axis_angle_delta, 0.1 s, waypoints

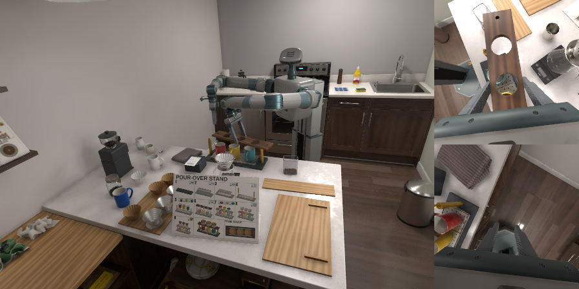R 602 -249 199, 0 0 -100, -46 -89 0, 44. L 578 153 196, -17 30 -94, 88 47 0, 87. Base. Camera 1239 1510 923, -30 -84 -45, -92 38 -10

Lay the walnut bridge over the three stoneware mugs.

right position: 0.0 0.0 0.0; rotation: -0.10 0.01 0.99 0.5
left position: 1.1 -4.2 -0.1; rotation: -0.02 -0.03 1.00 8.2; gripper: 7.7
base: 0.0 0.0 0.0
